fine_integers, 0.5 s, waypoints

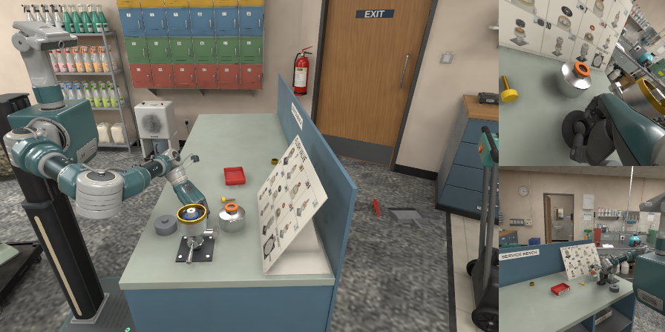R 510 -100 27, 1 2 -100, 77 -64 0, 18, tips 17 23 107, 17 68 108, 6 44 65, -10 42 58, -21 41 52. Base. Camera 701 -906 648, -1 89 -46, 100 0 -1
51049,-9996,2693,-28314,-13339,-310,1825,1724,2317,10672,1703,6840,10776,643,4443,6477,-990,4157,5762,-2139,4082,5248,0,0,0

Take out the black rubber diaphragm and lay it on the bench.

51097,-10015,2067,-28111,-13244,-764,312,1660,2441,10523,1716,6332,10604,644,4451,6478,-998,4172,5726,-2101,4085,5253,0,2,0
